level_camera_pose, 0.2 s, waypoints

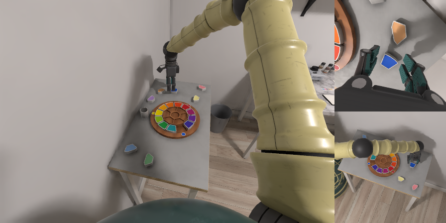R 22 550 805, 1 100 0, -7 1 100, 63. Base. Camera 608, 0 70 71, 100 0 0
R506638451501600500493501600063 B500500500

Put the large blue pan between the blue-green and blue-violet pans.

R506639453501600499502501600063
